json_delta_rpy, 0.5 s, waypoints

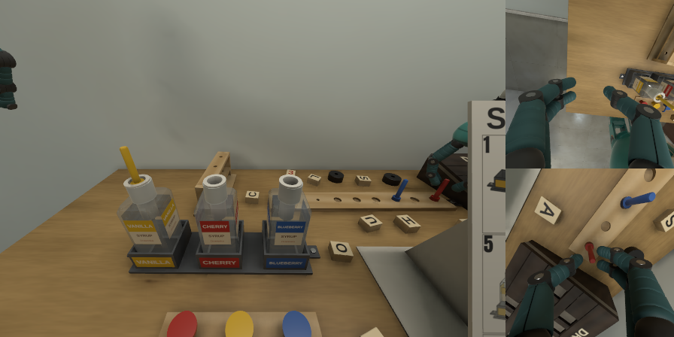R 525 -457 65, 6 6 -100, 73 68 9, 20, tips 0 -19 146, 12 18 147, -12 18 146. L 440 367 259, 0 0 -100, 8 -100 0, 40, tips 0 29 145, 12 -28 147, -12 -28 146. Base. Head 0 30. Camera 198 0 287, 87 0 -50, 0 -100 0

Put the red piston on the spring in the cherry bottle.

{"right": {"position": {"x": 1.8, "y": -1.7, "z": -0.1}, "grip": 0.00, "thumb": {"thumb_x": 0.0, "thumb_y": 11.5, "thumb_z": 0.0}, "index": {"index_x": 0.0, "index_y": -11.0, "index_z": 0.1}, "middle": {"middle_x": 0.0, "middle_y": -9.1, "middle_z": 0.0}}, "left": {"position": {"x": 0.0, "y": -0.2, "z": -0.2}, "thumb": {"thumb_x": 0.0, "thumb_y": 0.1, "thumb_z": -0.1}, "index": {"index_x": 0.0, "index_y": -0.3, "index_z": 0.1}, "middle": {"middle_x": 0.0, "middle_y": -0.6, "middle_z": -0.1}}, "head": {"pan": -0.1, "tilt": 0.0}}
